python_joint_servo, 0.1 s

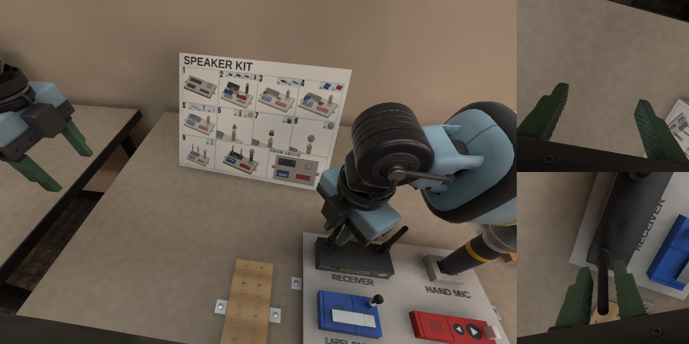R joints 112 33 -80 122 -93 99 144, 406 -106 112, 0 0 -100, -83 -55 0, 23. L joints 133 73 -85 120 102 -103 -42, 415 360 212, 0 0 -100, 100 0 0, 69. Torso joints 364. Base. Camera 207 10 482, 66 9 -75, 13 -99 0
right.servo_j([1.947, 0.575, -1.389, 2.122, -1.626, 1.720, 2.515])
right.gripper.move(0.023)
left.servo_j([2.322, 1.275, -1.488, 2.088, 1.778, -1.797, -0.728])
left.gripper.move(0.069)
torso.move(0.364)
base.move(0.000, 0.000, 0.000)

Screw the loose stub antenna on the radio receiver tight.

right.servo_j([1.952, 0.575, -1.385, 2.122, -1.618, 1.724, 2.516])
